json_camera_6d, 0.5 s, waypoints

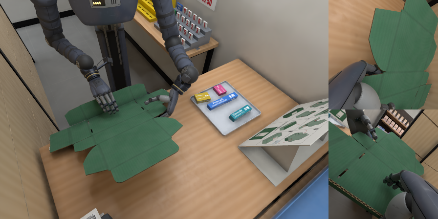R -243 -19 908, 22 82 53, 53 36 -77, 96, tips 15 -9 124, 21 102 125, 4 103 126, -12 101 122, -28 99 105. L -60 5 811, -97 23 7, -24 -97 -4, 52, tips 15 -13 124, 21 -80 126, 4 -81 125, -12 -80 122, -28 -83 110. Base. Camera 734, 4 -61 -79
{"right": {"position": [-0.243, -0.019, 0.908], "rotation": [0.820, -0.453, 0.351, 0.527, 0.357, -0.771], "gripper": 0.096, "thumb": [0.015, -0.009, 0.124], "index": [0.021, 0.102, 0.125], "middle": [0.004, 0.103, 0.126], "ring": [-0.012, 0.101, 0.122], "little": [-0.028, 0.099, 0.105]}, "left": {"position": [-0.060, 0.005, 0.811], "rotation": [-0.061, 0.052, -0.997, -0.236, -0.971, -0.036], "gripper": 0.052, "thumb": [0.015, -0.013, 0.124], "index": [0.021, -0.080, 0.126], "middle": [0.004, -0.081, 0.125], "ring": [-0.012, -0.080, 0.122], "little": [-0.028, -0.083, 0.110]}, "base": [0.000, 0.000, 0.000]}

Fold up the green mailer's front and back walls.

{"right": {"position": [-0.238, -0.011, 0.909], "rotation": [0.825, -0.435, 0.360, 0.535, 0.395, -0.747], "gripper": 0.096, "thumb": [0.015, -0.015, 0.121], "index": [0.021, 0.106, 0.124], "middle": [0.004, 0.107, 0.125], "ring": [-0.012, 0.106, 0.122], "little": [-0.028, 0.105, 0.102]}, "left": {"position": [-0.060, 0.006, 0.812], "rotation": [-0.060, 0.052, -0.997, -0.236, -0.971, -0.036], "gripper": 0.052, "thumb": [0.015, -0.013, 0.124], "index": [0.021, -0.079, 0.125], "middle": [0.004, -0.080, 0.125], "ring": [-0.012, -0.081, 0.122], "little": [-0.028, -0.082, 0.109]}, "base": [0.000, 0.000, 0.000]}
